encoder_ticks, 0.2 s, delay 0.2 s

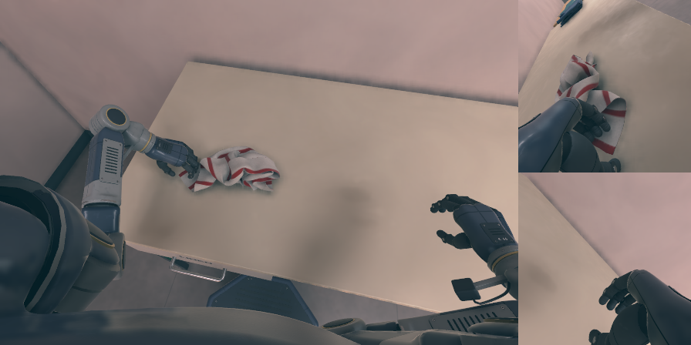R joints 83 -8 -18 125 53 -93 -66, 347 -343 936, 38 0 -93, 90 25 37, 37, tips 15 21 124, 21 73 125, 4 72 125, -12 73 122, -27 76 110. L joints 68 29 -48 79 59 -103 -93, 400 322 815, 0 -1 -100, -17 99 -1, 40, tips 15 -19 124, 21 -73 125, 4 -74 125, -12 -72 122, -28 -74 109. Torso joints 605. Base. Head 12 60. Camera 96 14 1450, 49 10 -87, 21 -98 0
2991,1956,1840,3473,2655,987,1297,37,15,21,124,21,73,125,4,72,125,-12,73,122,-27,76,110,2821,2383,1501,2942,2725,873,989,40,15,-19,124,21,-73,125,4,-74,125,-12,-72,122,-28,-74,109,605,0,0,2048,2185,2731

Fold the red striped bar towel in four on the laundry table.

2991,1956,1839,3474,2654,987,1299,37,15,21,124,21,73,125,4,73,125,-12,73,122,-27,76,110,2816,2378,1498,2942,2720,880,992,28,15,-25,124,21,-67,125,4,-67,125,-12,-64,122,-27,-66,109,605,0,0,2048,2185,2730
